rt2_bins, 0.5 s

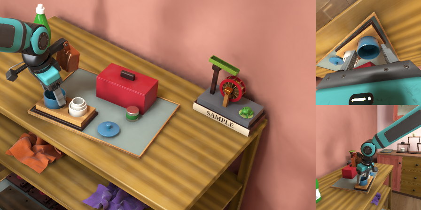R 690 40 66, 28 -8 -96, 27 96 0, 71. Camera -206 -829 1032, 68 39 -62, 56 -83 9

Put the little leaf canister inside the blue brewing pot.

0 130 125 148 129 132 128 90
